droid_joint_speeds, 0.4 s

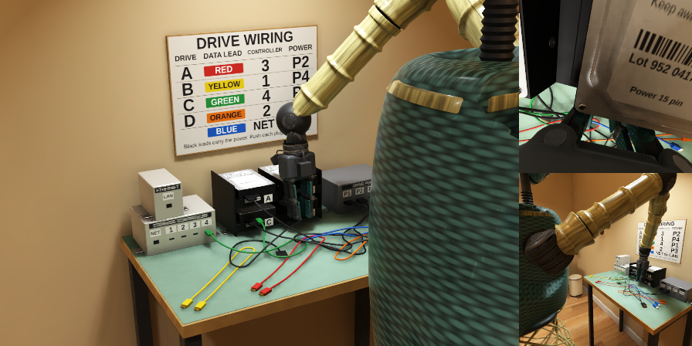R joints 128 19 27 103 -45 -47 47, 716 -146 53, -11 1 -99, -10 -99 0, 23. Torso joints 596. Base. Camera -493 692 619, 82 -49 -30, -52 -85 -3

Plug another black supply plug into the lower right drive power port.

[-0.01, 0.00, 0.00, -0.03, 0.01, -0.01, -0.02, 0.88, 0.000, 0.000, 0.000, 0.000]
